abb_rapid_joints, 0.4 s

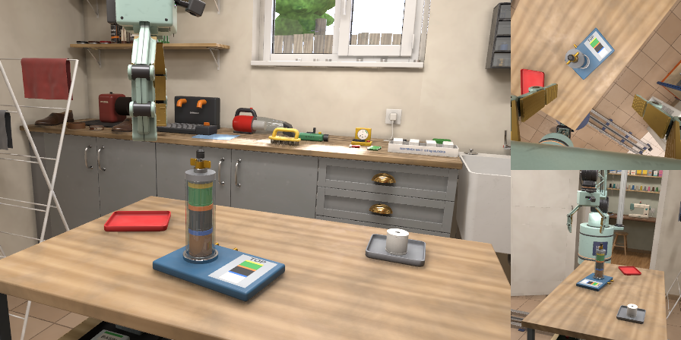R joints 24 27 115 0 38 -22, 632 -264 1129, 0 0 -100, -3 -100 0, 176. Torso joints 220. Base. Camera 690 -975 1220, 16 96 -21, 99 -16 3
MoveAbsJ [23.6,26.7,115.2,0.0,38.1,-21.8], vmax, fine, tool0;
g_MoveTo 176.0;
Set_torso [220.2];
Set_base [0.0,0.0,0.0];

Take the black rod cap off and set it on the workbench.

MoveAbsJ [18.9,28.7,112.1,-0.1,39.3,0.2], vmax, fine, tool0;
g_MoveTo 123.4;
Set_base [0.0,-0.1,0.0];
